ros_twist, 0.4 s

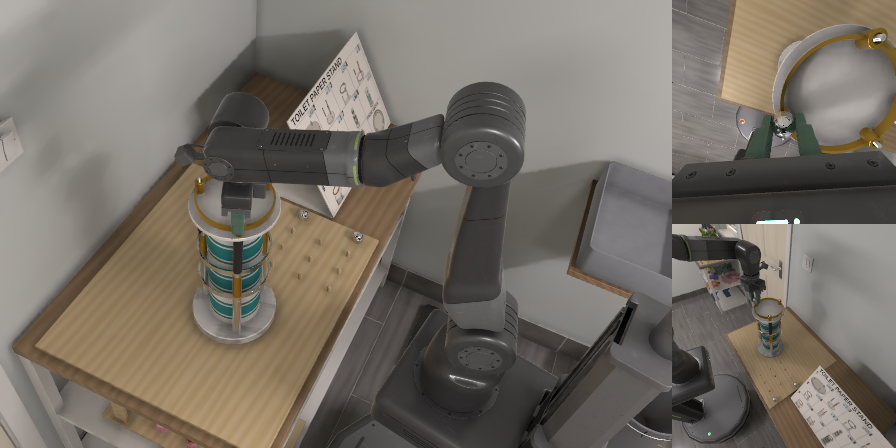R 506 101 1149, 0 0 -100, 55 -84 0, 26. Base. Camera 39 702 2066, 27 -58 -76, -83 -54 11

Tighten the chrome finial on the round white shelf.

twist: {linear: {x: 0.000, y: 0.000, z: 0.000}, angular: {x: -0.01, y: -0.01, z: -0.01}}
gripper: {position: 0.037}
cmd_vel: {linear: {x: 0.000, y: 0.000}, angular: {z: 0.000}}
